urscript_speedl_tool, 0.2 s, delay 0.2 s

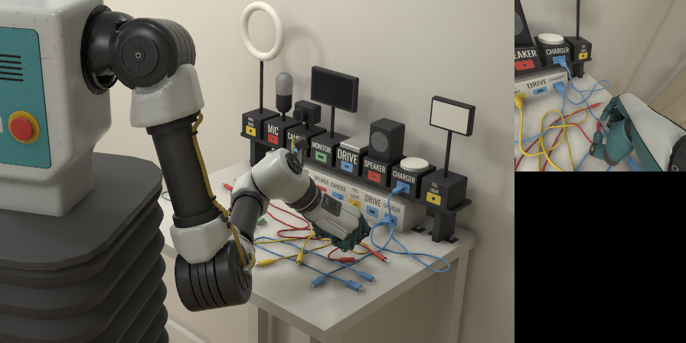R 167 764 1386, 10 91 39, 97 0 -24, 12, tips 18 28 106, 17 66 108, 7 43 74, -10 41 66, -21 39 59. Base. Camera 809, 0 41 91, 100 -1 0

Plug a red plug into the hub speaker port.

speedl(in_tool([-0.015, -0.004, 0.007, -0.23, 0.01, 0.54]), a=5)
rq_move(222)
set_thumb([0.000, 0.000, 0.000])
set_index([0.000, 0.000, 0.000])
set_middle([0.000, 0.000, 0.000])
set_ring([0.000, 0.000, 0.000])
set_little([0.000, 0.000, 0.000])
set_base([0.000, 0.000, 0.00])
